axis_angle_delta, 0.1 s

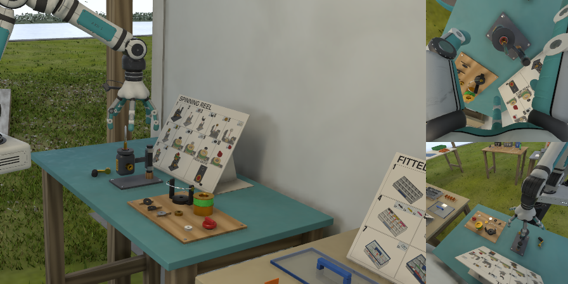R 498 -185 215, 0 0 -100, 90 -43 0, 140, tips 0 -75 147, 113 -37 129, 46 64 147, -46 64 147, -112 -37 129. Camera -684 -1595 655, 72 64 -26, 67 -74 4

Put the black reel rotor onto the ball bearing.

position: 0.4 -5.1 -0.4; rotation: 0.00 0.02 1.00 2.3; gripper: 12.5; thumb: 0.0 0.4 0.0; index: 0.0 0.0 0.0; middle: -0.6 -0.9 0.0; ring: 0.6 -0.8 0.0; little: 0.1 0.0 0.1
